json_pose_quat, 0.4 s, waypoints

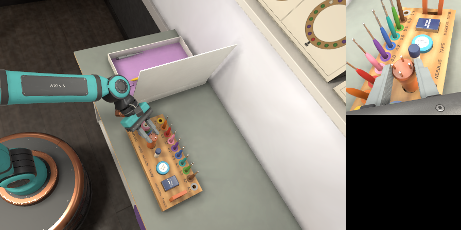R 522 -297 902, 18 -79 -58, -97 -22 0, 32. Camera 230 -516 1743, 43 25 -87, 74 -64 18
{"arm": {"position": [0.522, -0.297, 0.902], "rotation": [0.286, 0.695, -0.554, 0.359], "gripper": 0.032}}

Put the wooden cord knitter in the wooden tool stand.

{"arm": {"position": [0.524, -0.297, 0.900], "rotation": [0.287, 0.694, -0.553, 0.360], "gripper": 0.027}}
